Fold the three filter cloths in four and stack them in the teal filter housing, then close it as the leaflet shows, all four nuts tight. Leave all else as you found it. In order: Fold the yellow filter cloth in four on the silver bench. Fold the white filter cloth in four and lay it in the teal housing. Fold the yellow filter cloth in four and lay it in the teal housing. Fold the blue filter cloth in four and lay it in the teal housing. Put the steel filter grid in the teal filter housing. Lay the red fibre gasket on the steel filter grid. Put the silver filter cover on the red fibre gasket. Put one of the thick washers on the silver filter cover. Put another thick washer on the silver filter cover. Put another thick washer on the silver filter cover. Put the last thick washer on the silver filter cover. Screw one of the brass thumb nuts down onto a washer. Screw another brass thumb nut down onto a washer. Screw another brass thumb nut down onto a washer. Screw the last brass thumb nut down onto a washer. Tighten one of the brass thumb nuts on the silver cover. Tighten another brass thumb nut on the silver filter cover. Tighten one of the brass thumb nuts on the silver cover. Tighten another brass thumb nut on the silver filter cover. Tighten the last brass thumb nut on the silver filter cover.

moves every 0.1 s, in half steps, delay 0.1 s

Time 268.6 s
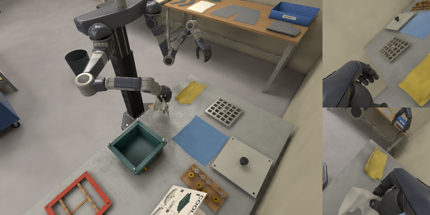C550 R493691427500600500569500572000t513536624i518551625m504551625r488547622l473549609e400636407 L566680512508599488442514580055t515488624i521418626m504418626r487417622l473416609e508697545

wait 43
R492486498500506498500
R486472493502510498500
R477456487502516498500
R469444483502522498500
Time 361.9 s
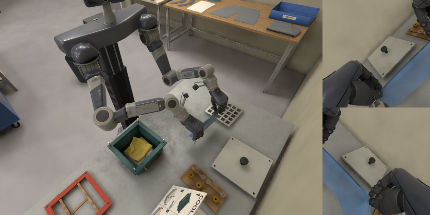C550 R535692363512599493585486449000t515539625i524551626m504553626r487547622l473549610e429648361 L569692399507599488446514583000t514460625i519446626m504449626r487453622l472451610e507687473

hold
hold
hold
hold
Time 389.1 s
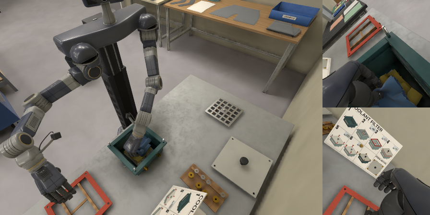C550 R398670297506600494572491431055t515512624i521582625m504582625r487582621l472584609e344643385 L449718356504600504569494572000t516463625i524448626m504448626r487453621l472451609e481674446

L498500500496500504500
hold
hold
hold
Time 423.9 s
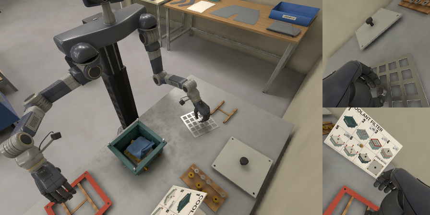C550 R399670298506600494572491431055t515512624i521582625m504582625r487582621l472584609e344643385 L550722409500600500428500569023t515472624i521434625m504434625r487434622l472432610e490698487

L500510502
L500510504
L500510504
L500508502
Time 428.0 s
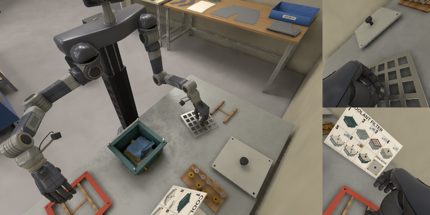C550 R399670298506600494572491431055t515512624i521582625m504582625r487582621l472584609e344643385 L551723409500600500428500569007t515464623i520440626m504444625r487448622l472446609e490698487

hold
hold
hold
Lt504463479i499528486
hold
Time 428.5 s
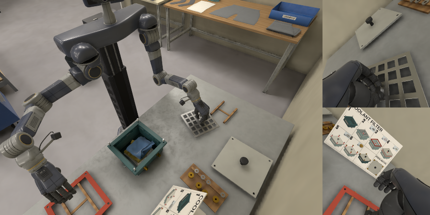C550 R399670297506600494572491431055t515512624i521582625m504582625r487582621l472584609e344643385 L551723409500600500428500569007t515464623i521439626m504444625r487448622l472446609e490698487

hold
hold
L496492500498504500500
L492490500498506500500
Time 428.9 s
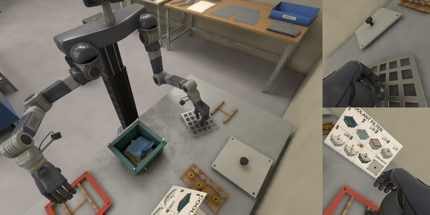C550 R399670297506600494572491431055t515512624i521582625m504582625r487582621l472584609e344643385 L551723409500600500428500569007t514463623i522440626m504444625r487448622l472446609e490698487

L486488501500510500500
L482488499500516500500
L478486497500518500500
L476486497500520500500
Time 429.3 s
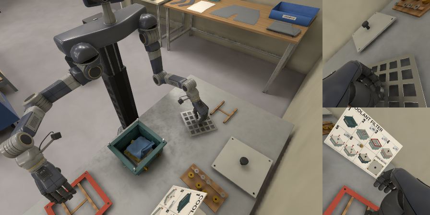C550 R399670297506600494572491431055t515512624i521582625m504582625r487582621l472584609e344643385 L548721408500600500434500575007t514463623i522440626m504444625r487448622l472446609e490698488

L474488497500520500500
L474490497500520500500
L474490497498520500500
L474490497498520500500
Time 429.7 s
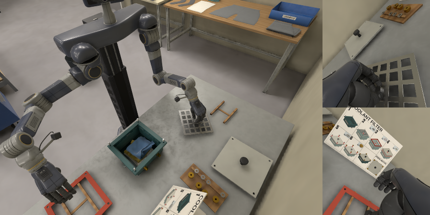C550 R399670297506600494572491431055t515512624i521582625m504582625r487582621l472584609e344643385 L542720407500600500446500584007t514463623i522440626m504444626r487448622l472446609e489699488

L474490497500520500500t506464480i498528486
L472490495500520500500
L472490495500520500500
L470492497500520500500
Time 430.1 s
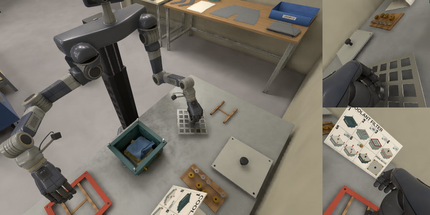C550 R399670298506600494572491431055t515512624i521582625m504582625r487582621l472584609e344643385 L537719406500600500459500591007t514463623i521439626m504444625r487448622l472446609e489699489

L470492495498520500500
L470492495498520500500
L470492495500520500500
L470492495500520502500
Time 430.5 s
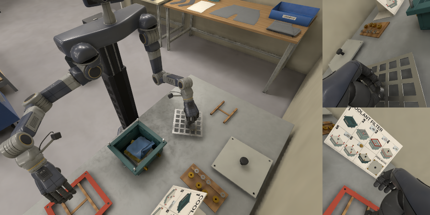C550 R399670297506600494572491431055t515512624i521582625m504582625r487582621l472584609e344643385 L531718404500600500472501596007t514463623i521439626m504444625r487448622l472446609e488699489

L468492495500520502500
L468492495500520500500
L468492495500520500500
L468492495500518500500
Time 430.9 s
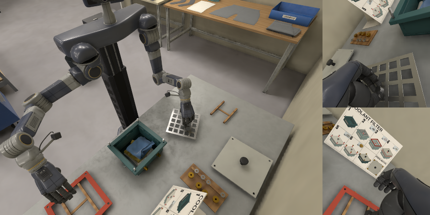C550 R399670297506600494572491431055t515512624i521582625m504582625r487582621l472584609e344643385 L524718403499600500487500599007t514463623i521439626m504444625r487448622l472446609e489699489

L468494495498518500500
L472494497498516500500
L478494499500512500500
L484494499500510500500
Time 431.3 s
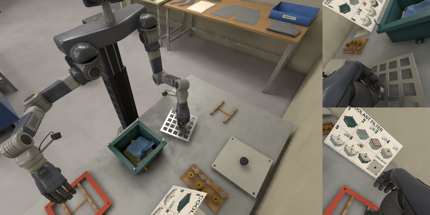C550 R399670297506600494572491431055t515512624i521582625m504582625r487582621l472584609e344643385 L517717401500600500501500600007t514463623i521439626m504444625r487448622l472446609e488699489

hold
Lt507464480i498529485m501513493
L500496504
hold
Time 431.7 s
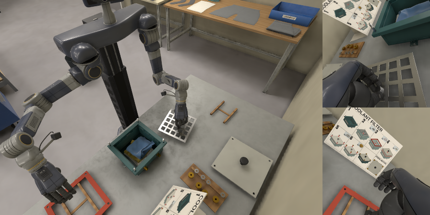C550 R399670297506600494572491431055t515512624i521582625m504582625r487582621l472584609e344643385 L514717400500600500507500600007t514463623i521440626m503444625r487448622l472446609e489699489

Li497530485m502509496
Li496530484m502506497
hold
hold
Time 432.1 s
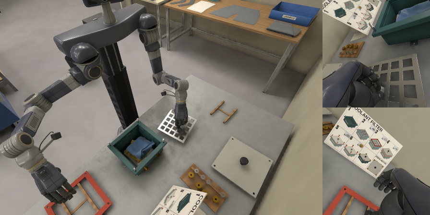C550 R399670297506600494572491431055t515512624i521582625m504582625r487582621l472584609e344643385 L514717400500600500507500600004t516463623i522438626m504449623r487448622l472446609e488699489

Lt504465481i497532483m500505498
hold
hold
hold
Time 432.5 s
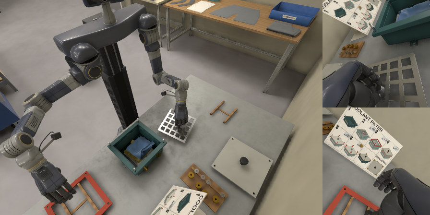C550 R399670297506600494572491431055t515512624i521582625m504582625r487582621l472584609e344643385 L514717400500600500507500600004t516462623i522438626m504449624r487448622l472446609e488699489

hold
hold
hold
hold
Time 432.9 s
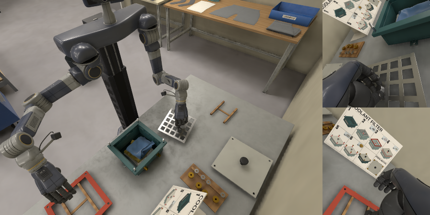C550 R399670297506600494572491431055t515512624i521582625m504582625r487582621l472584609e344643385 L514717400500600500507500600004t516462623i523438626m504449624r487448622l472446609e488699489

hold
Li497533482m501504497
hold
hold
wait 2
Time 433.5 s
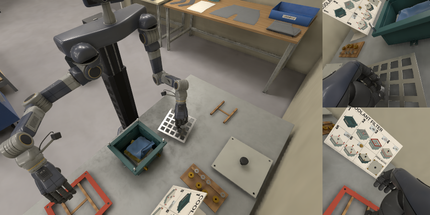C550 R399670297506600494572491431055t515512624i521582625m504582625r487582621l472584609e344643385 L514717400500600500507500600004t516462623i522438626m504448623r487448622l472446609e488699489

Lm500504499
hold
hold
hold
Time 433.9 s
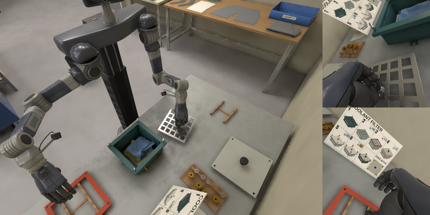C550 R399670297506600494572491431055t515512624i521582625m504582625r487582621l472584609e344643385 L514717400500600500507500600004t516462623i522438626m504448624r487448622l472446609e488699489

hold
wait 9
L498488504498500500500
L498480504494502500500t504466482i498534482m501503499
L498470506492504500500
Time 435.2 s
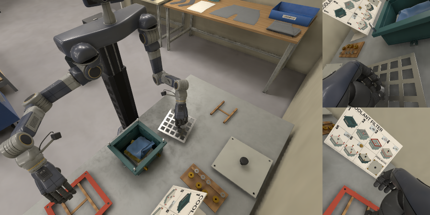C550 R399670297506600494572491431055t515512624i521582625m504582625r487582621l472584609e344643385 L514717400500600500507500600004t516462623i522438626m504448624r487448622l472446609e488699489

L496464506490504500500
L492460506488504500500
L490458508490504500500
L490456508492506500500
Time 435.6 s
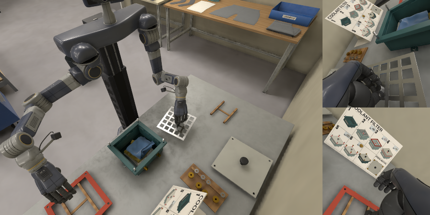C550 R399670297506600494572491431055t515512624i521582625m504582625r487582621l472584609e344643385 L513710401499600492510508599004t516463623i522438626m504449624r487448622l472446609e488699490

L488454506494508500500
L484454505496508500500
L480452505500508500500m500502499
L474452503500508500500
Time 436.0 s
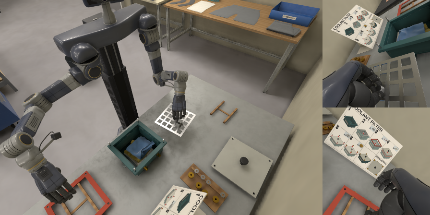C550 R399670298506600494572491431055t515512624i521582625m504582625r487582621l472584609e344643385 L511702401499599488515512598004t516463623i522438626m504449624r487448622l472446609e489698488

L470452499500508500500
L468460495500508500500
L468468491500508500500
L466478489
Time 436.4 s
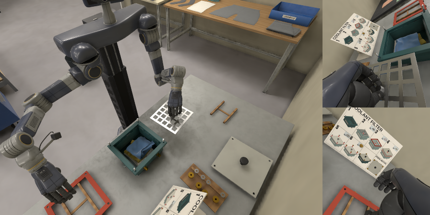C550 R399670297506600494572491431055t515512624i521582625m504582625r487582621l472584609e344643385 L505693401498599488521512597004t515462623i521438626m503448624r487448622l472446609e492697483

L465486487500504502500
L463490483
L461490480498504500500
L459490476
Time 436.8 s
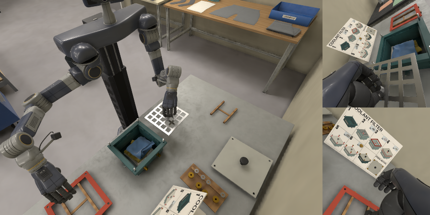C550 R399670297506600494572491431055t515512624i521582625m504582625r487582621l472584609e344643385 L497690397497599489524511596004t515462623i521438626m503448624r487448622l472446609e492695480

L459490474498502500500
L457490474
L459492474500502500500
L459494472
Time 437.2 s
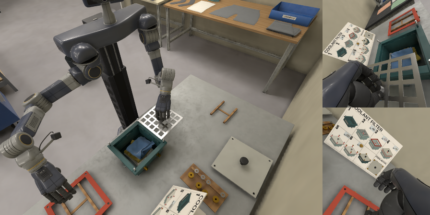C550 R399670297506600494572491431055t515512624i521582625m504582625r487582621l472584609e344643385 L488689391497599488526512596004t515462623i521438626m503448624r487448622l472446609e492694476

L461494472
L461494472
L463494471
L463494469
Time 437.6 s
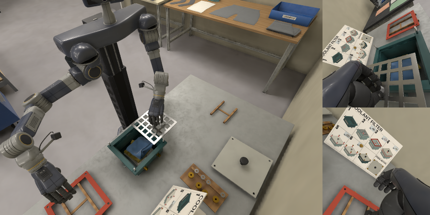C550 R399670297506600494572491431055t515512624i521582625m504582625r487582621l472584609e344643385 L479689384497599489526511596004t515462623i521438626m503448624r487448622l472446609e491692471

L461494468
L461494468
L461494468
L461494470m501501500
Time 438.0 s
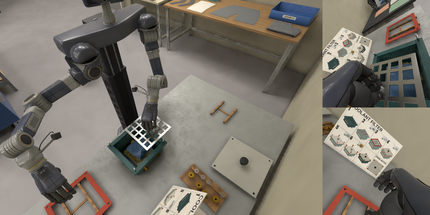C550 R399670297506600494572491431055t515512624i521582625m504582625r487582621l472584609e344643385 L471689376497599489526511596004t515462623i521438626m503448624r487448622l472446609e489689466

L463494469
L467496471
L469496473
L471496475
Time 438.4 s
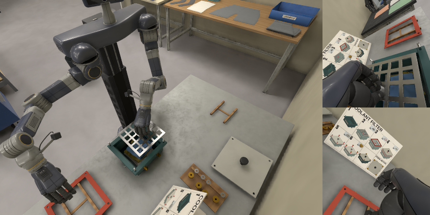C550 R399670297506600494572491431055t515512624i521582625m504582625r487582621l472584609e344643385 L463689369497599489526511596005t515462623i521438626m504448625r487448622l472446609e487686460

L475500479
L479514483
L483530487
L490536494
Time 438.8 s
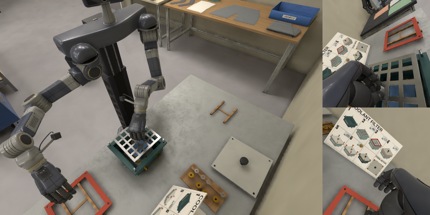C550 R398670297506600494572491431055t515512624i521582625m504582625r487582621l472584609e344643385 L457691363497599489526512596005t515462623i521438626m504448625r487448622l472446609e485684457

L496532502
L500524504
L500516504
hold
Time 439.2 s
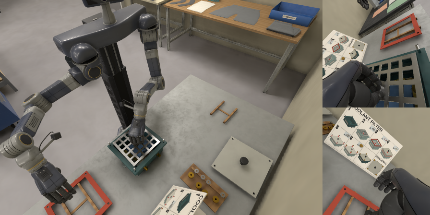C550 R399670297506600494572491431055t515512624i521582625m504582625r487582621l472584609e344643385 L456700362497599489526512596005t515462623i521438626m504448625r487448622l472446609e484686459

L500496504
hold
hold
hold
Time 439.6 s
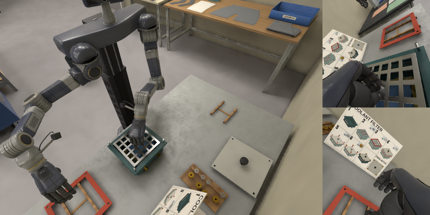C550 R399670297506600494572491431055t515512624i521582625m504582625r487582621l472584609e344643385 L456701362497599489526512596005t515462623i521438626m504448625r487448622l472446609e484686460

hold
hold
L500494504
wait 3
L500494504496498498500
L500496504496496498500
hold
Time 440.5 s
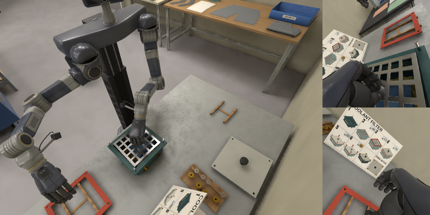C550 R399670297506600494572491431055t515512624i521582625m504582625r487582621l472584609e344643385 L456701362498599487526513596005t515462623i521438626m504448625r487448622l472446609e484687460

L498496504498498500500
L500498504
L500500504
L500500502
